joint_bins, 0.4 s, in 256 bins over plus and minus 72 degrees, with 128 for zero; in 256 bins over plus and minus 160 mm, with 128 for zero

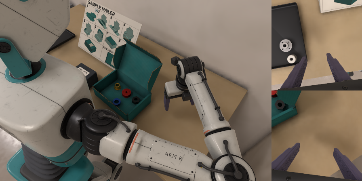R joints 72 84 -63 126 87 -91 1, 382 -365 141, 18 1 -98, 63 -76 11, 100. L joints 109 87 -106 100 92 -84 0, 422 486 125, 15 -5 -99, -23 -97 1, 59. Torso joints 312. Base. Camera -92 -424 790, 54 31 -78, 49 -87 0

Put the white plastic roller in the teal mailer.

121 128 134 128 127 128 128 199 122 119 116 86 137 142 93 118 130 128 128 128
